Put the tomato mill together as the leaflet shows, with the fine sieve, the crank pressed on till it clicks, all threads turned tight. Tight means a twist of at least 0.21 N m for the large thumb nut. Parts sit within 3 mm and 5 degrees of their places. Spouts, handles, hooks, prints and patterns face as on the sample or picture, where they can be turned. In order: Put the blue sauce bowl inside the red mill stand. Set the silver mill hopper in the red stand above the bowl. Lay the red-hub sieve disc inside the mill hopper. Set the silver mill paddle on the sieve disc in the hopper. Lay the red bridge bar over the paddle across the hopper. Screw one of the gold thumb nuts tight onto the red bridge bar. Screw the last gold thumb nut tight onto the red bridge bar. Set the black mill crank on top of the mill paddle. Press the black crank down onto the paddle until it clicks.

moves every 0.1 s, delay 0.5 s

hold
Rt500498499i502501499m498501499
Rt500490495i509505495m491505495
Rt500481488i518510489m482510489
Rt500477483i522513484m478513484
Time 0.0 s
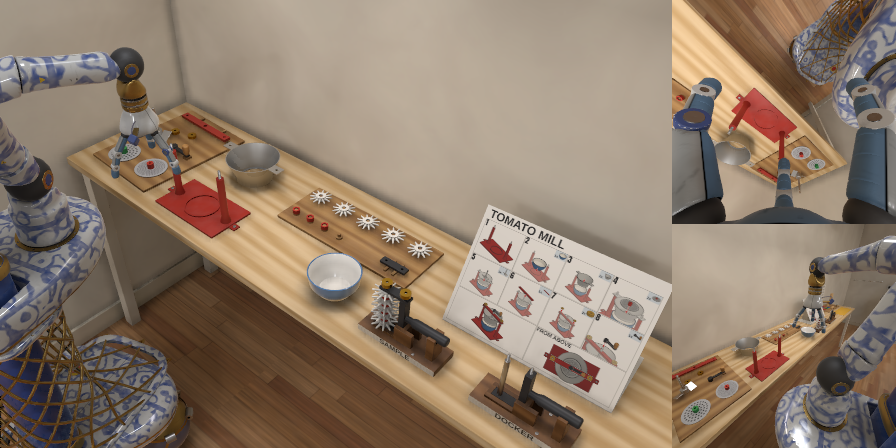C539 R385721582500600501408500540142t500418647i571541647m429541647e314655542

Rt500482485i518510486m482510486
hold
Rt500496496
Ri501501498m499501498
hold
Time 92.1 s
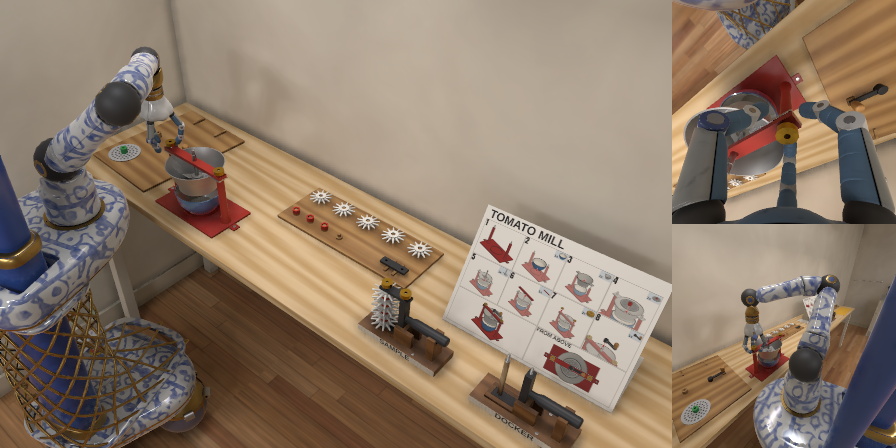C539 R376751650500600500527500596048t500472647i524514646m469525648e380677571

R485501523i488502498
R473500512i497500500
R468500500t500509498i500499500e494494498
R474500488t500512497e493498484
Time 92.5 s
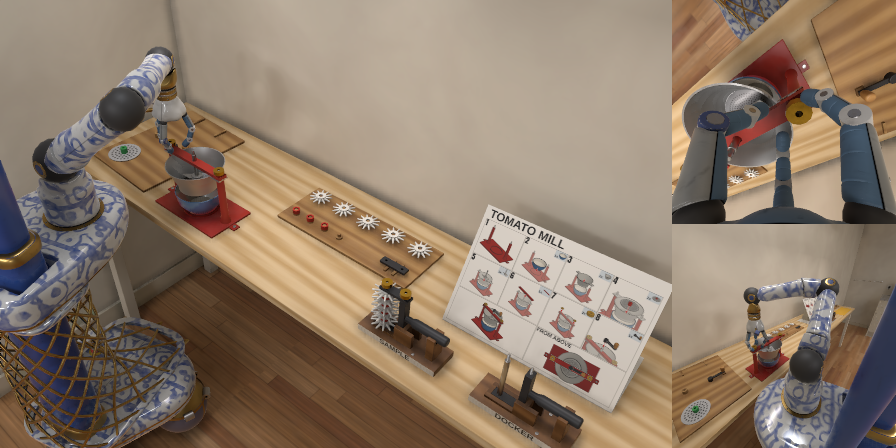C539 R385751654499600499526501596045t500472647i533513648m476513647e383679573

R489499474i501499500e492503473
R502499470t500501500e493508468
R516501474t500499501i501500500m502491499
R526500483t500498501m504483498
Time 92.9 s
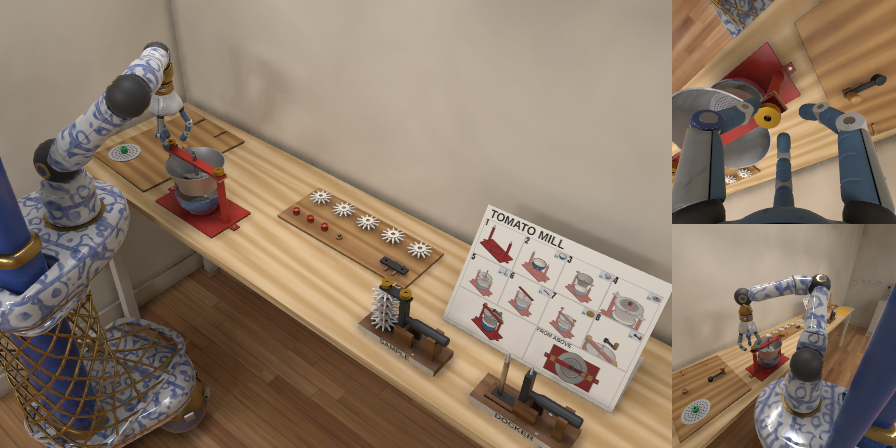C539 R378751659500600499526501596045t500464648i523515646m475514647e383676580

R528500502m506487497
R524500518m502497499e512503518
R514500528i493504500m500500501e513500527
R502501530i484508499m499502501
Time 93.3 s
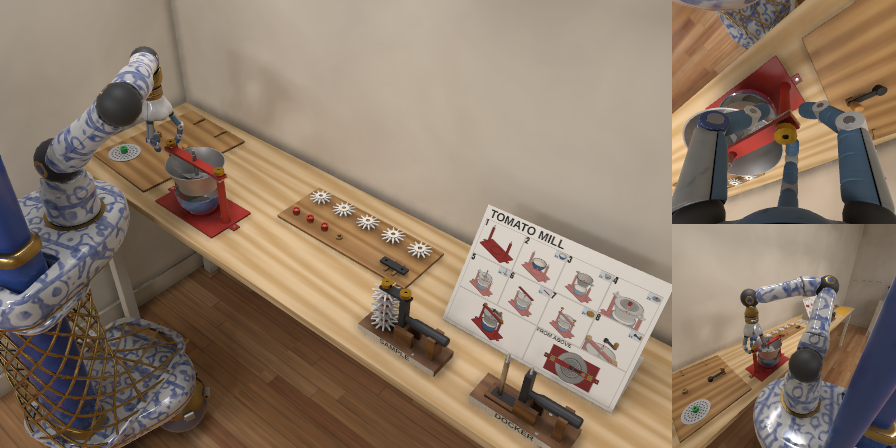C539 R377751649501600500526500596045t500473646i524514646m471523648e380678568

R484500523i488502498m499502501
R472499512i497500499
R468500500t500509498e494494498
R474501487t500513498i502499501e493498485
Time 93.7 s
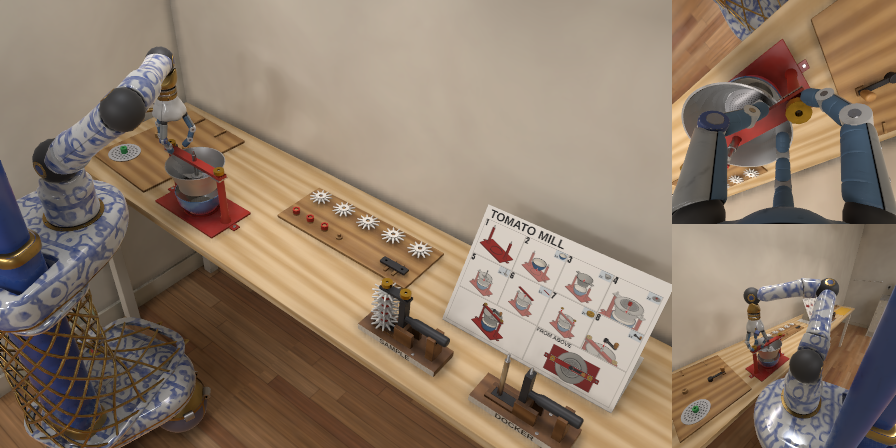C539 R386751654499600499526501596045t500472647i533513648m476513646e384680574

R489500474e493503473
R503499470t500501500
R516500475t500498500m502492499
R525500484m504484498
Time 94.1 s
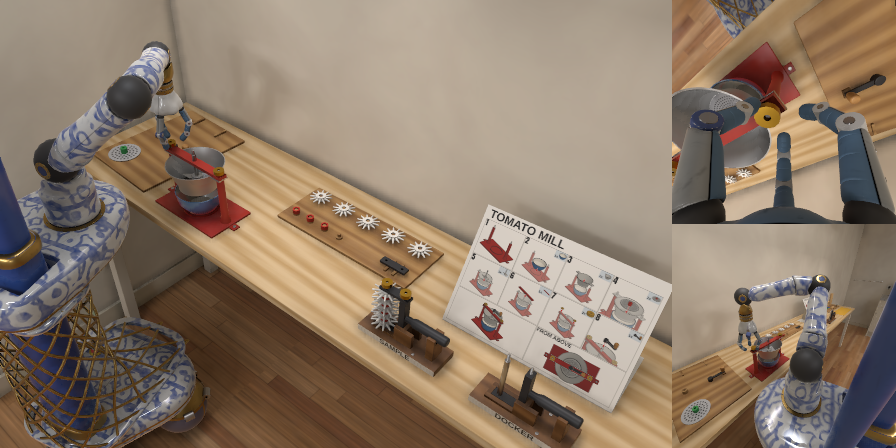C539 R377751659501600499526501596043t500468647i523515646m476514647e383677579

R527500502m505487497e507507502
R524500518m501496499e512504517
R514500527i493504499e512499527
R502501530i485507498m499502501
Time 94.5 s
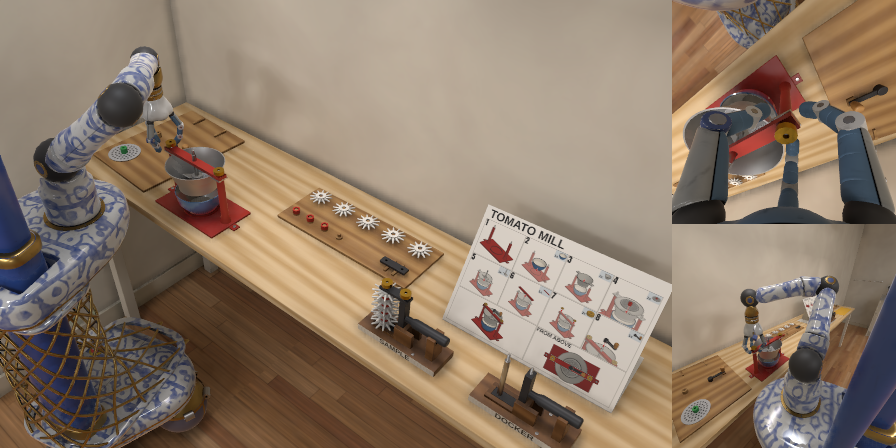C539 R376751650501600500526500596048t500473647i525514647m471528648e381678571

R485501523i489502498
R472500512i497500499
R467500500t500508498i500499500e494494498
R474500487t500513497e493498485
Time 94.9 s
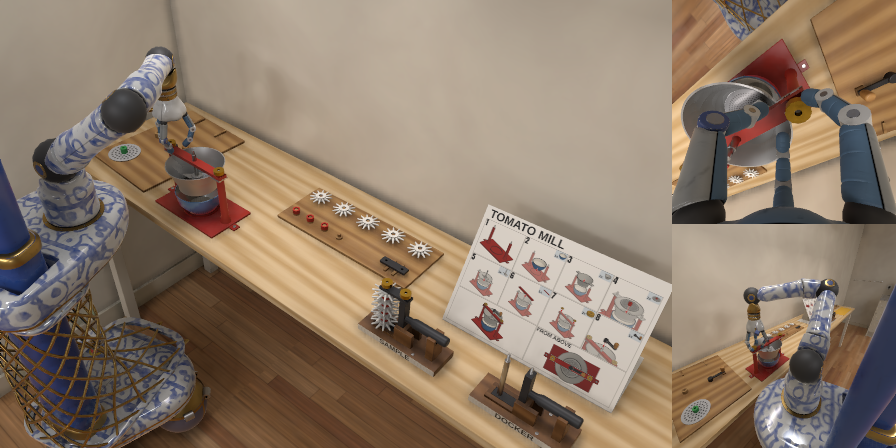C539 R385751652499600499526501596047t500471647i538511648m476512646e383681570

R489499474t500506499e492503473
R503500470t500501500i501500500e493507468
R516501475m502490499e496510474
R525500484t500498500m504482498e501510485
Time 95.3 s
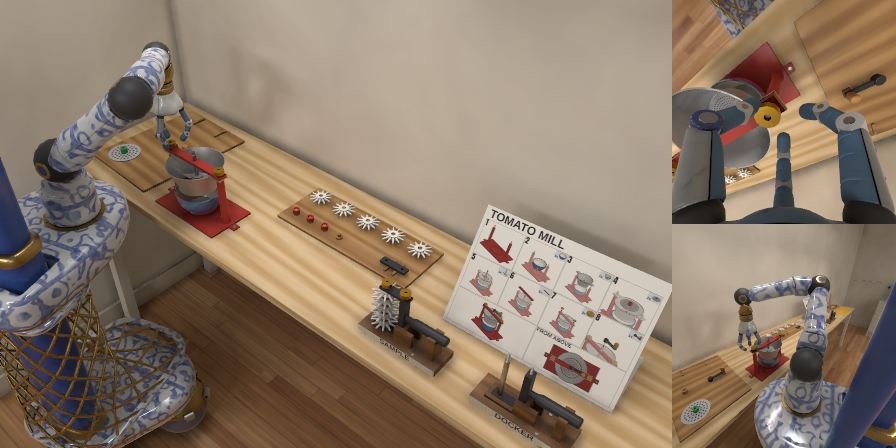C539 R377751659501600499527501596043t500468647i523515646m475514647e384677579

R527499502m506488497
R524500518m501497499
R514501527m500501500
R502501530i485507499e509496529
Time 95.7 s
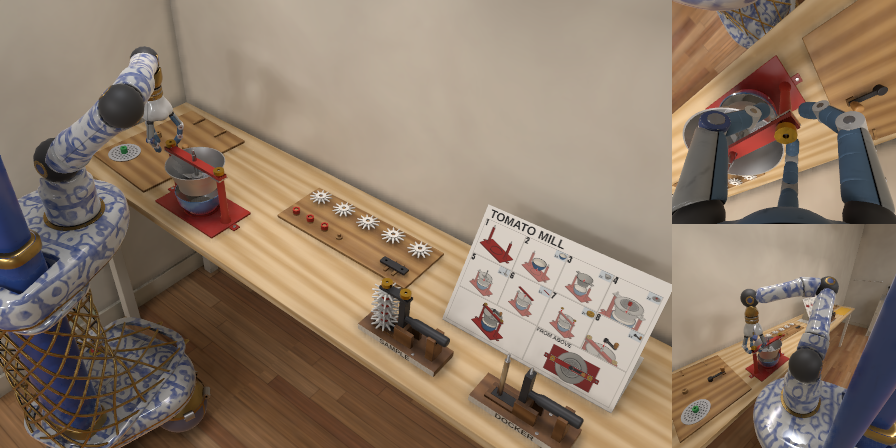C539 R377751649501600500526500596045t500473646i524514646m471522648e381679568

R485500523i489502499m499502501e505495523
R473499512i497500500e499493513
R467500500t500509499
R474500487t500513498i502499500
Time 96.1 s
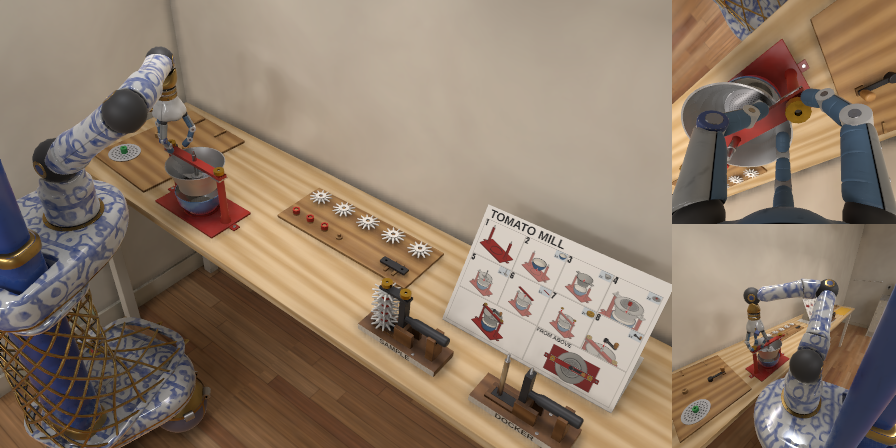C539 R385751654500600499526501596044t500471646i533513647m476512646e384680573

R489500474
R502500470t500501500i501500500e494508468
R516500475m502492499e498512473
R526500483t500498500m504484498e501511484
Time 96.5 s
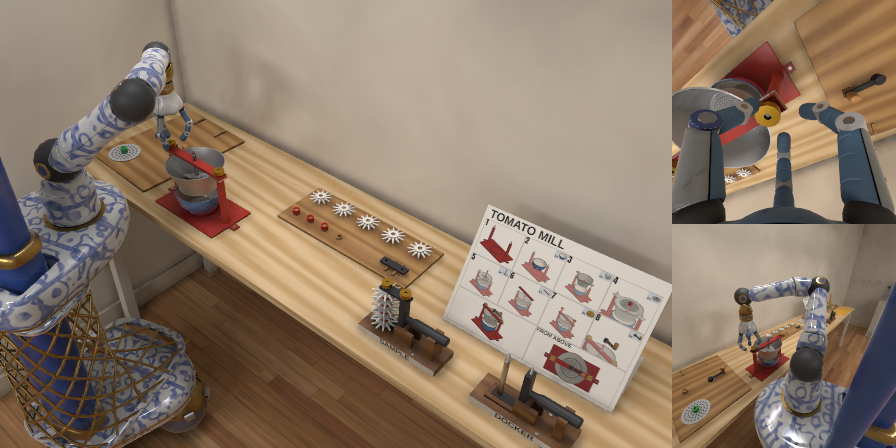C539 R377751659501600499526501596043t500467647i523515647m475514647e384678579

R527500502m505487497e506506502
R523500518t500499500m501496499e510502517
R514501527i492504499m499499500e511498527
R502501530i485507499m499502501
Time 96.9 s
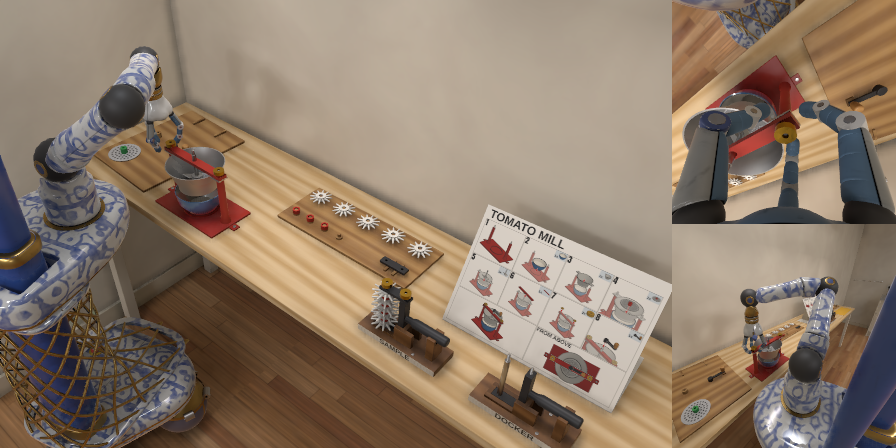C539 R376751650501600500526500596048t500473646i525514647m471529648e382679571

R484500523i489502498
R472499512i497500500
R468500500t500509498i500499500e495494499
R474501487t500513497e493498485
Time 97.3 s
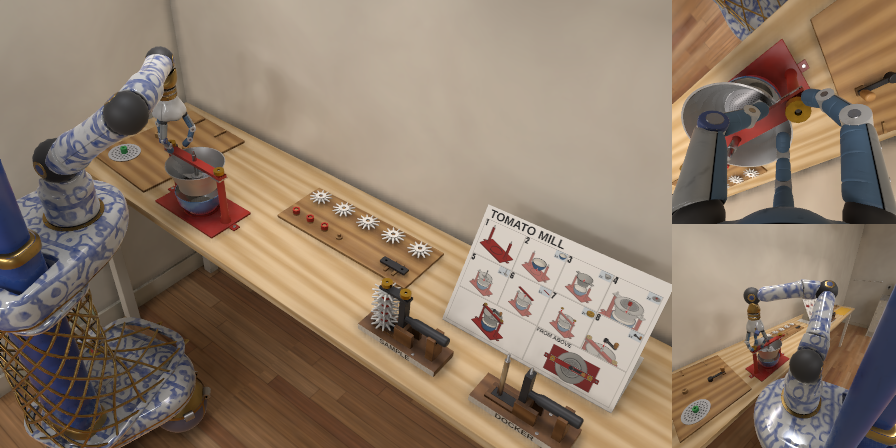C539 R385751654499600499526501596045t500471646i533513648m476513646e385682573

R489500474i501499500e492503473
R502499470t500501500i501500500e493508468
R516500475t500498501m502491499e497511473
R526500483m504482498
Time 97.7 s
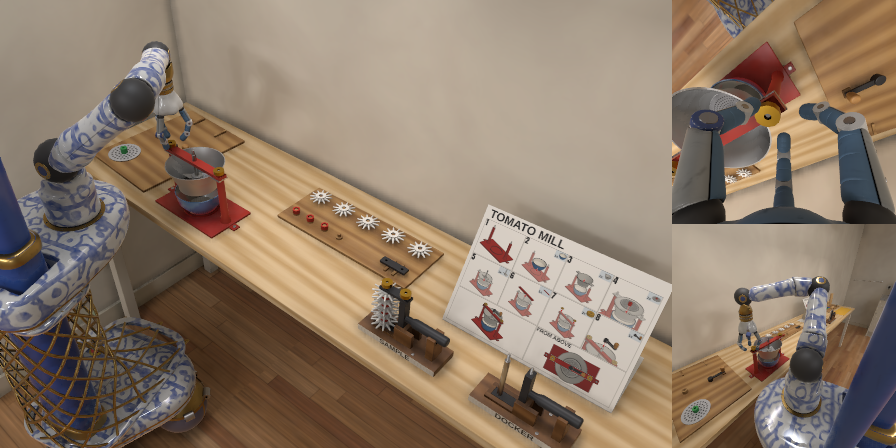C539 R378751659500600499526501596046t500464648i523515646m475514647e385679580

R527500502m506487497
R524500516m501497499
R517500514i494501499
R510501506i486504499m499502501
